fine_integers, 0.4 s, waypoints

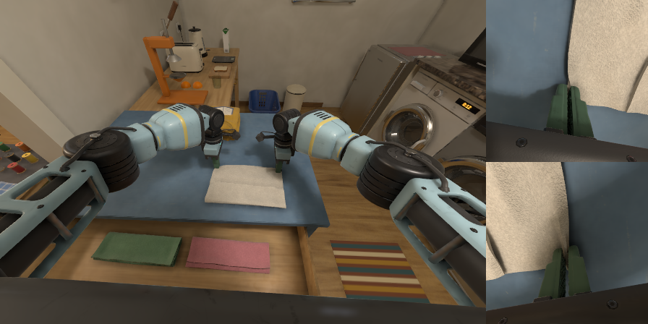R 618 -115 815, -12 0 -99, 99 -3 -12, 6. L 626 135 817, -11 0 -99, -99 2 11, 3. Base. Head 3 48. Camera 182 4 1332, 67 3 -74, 5 -100 0
61840,-11531,81543,-21917,-21278,1418,584,62599,13508,81701,21394,-21823,-1172,265,0,0,0,521,8384

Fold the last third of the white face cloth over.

61688,-11517,81551,-21921,-21251,1442,710,62436,13572,81735,21396,-21817,-1179,0,4,14,-1,524,8383
